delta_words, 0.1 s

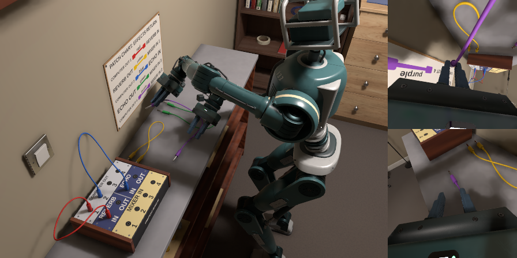R -8 1016 1037, -55 58 -60, -73 0 68, 36. L -170 944 1154, -65 57 -51, 62 1 -78, 13. Base. Camera 1078, 0 69 72, 100 1 0

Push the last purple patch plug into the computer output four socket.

R left 36 down 7 near 28 ccw 1 L right 0 close 13 B500500500
